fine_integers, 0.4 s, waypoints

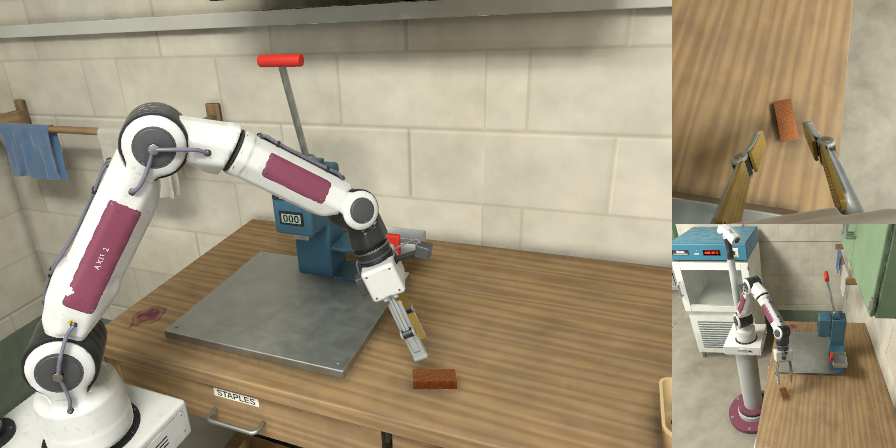R 348 -503 69, 5 -37 -93, -94 -33 9, 58. Camera -494 -783 699, 82 41 -40, 42 -91 -8
34792,-50343,6897,23269,-16124,3738,5835

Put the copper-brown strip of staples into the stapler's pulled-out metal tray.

35009,-52990,1278,23284,-15971,3895,5779
